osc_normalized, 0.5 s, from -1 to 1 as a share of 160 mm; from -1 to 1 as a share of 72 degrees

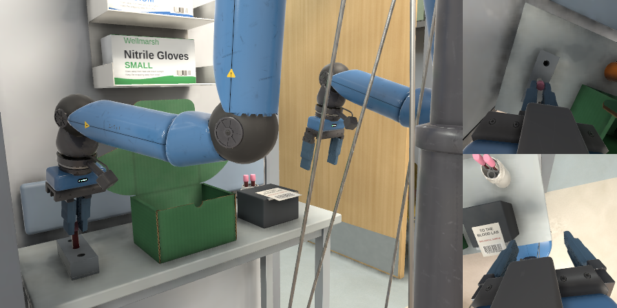R 353 -221 140, 21 0 -98, 0 -100 0, 94. L 431 387 83, 26 5 -97, 17 -98 -1, 15. Base. Camera -328 538 333, 81 -56 -16, -57 -82 -3

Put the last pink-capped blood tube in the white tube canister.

[0.000, 0.000, 0.000, 0.000, 0.000, 0.000, -1.00, -0.001, -0.001, 0.094, 0.000, 0.000, 0.000, 1.00, 0.000, 0.000, 0.000]
